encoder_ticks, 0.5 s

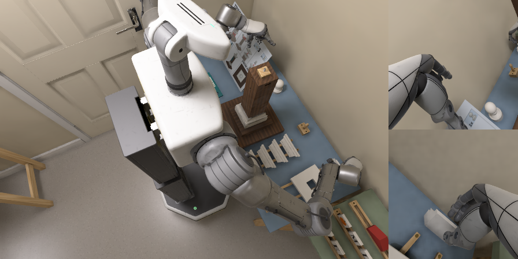R joints 32 42 -63 65 33 -24 39, 678 -350 722, 0 0 -100, 98 20 0, 30, tips 15 28 134, 25 74 135, 6 74 135, -11 75 131. L joints 9 76 -45 122 13 -16 50, 540 302 992, 31 -21 -93, -76 53 -37, 71, tips 9 10 133, 17 -108 136, 7 -47 80, -11 -44 71. Torso joints 852. Base. Camera -9 -349 1997, 8 36 -93, 92 -39 -8
2409,2521,1335,2782,2423,1779,2490,30,15,28,134,25,74,135,6,74,135,-11,75,131,2156,2909,1540,3438,2194,1870,2619,71,9,10,133,17,-108,136,7,-47,80,-11,-44,71,852,0,0,2048

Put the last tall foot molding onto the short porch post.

2408,2517,1336,2777,2419,1782,2490,21,16,32,134,25,69,135,6,69,135,-11,70,131,2156,2909,1540,3437,2194,1870,2619,72,8,10,133,17,-112,134,7,-47,79,-11,-43,71,852,0,0,2048
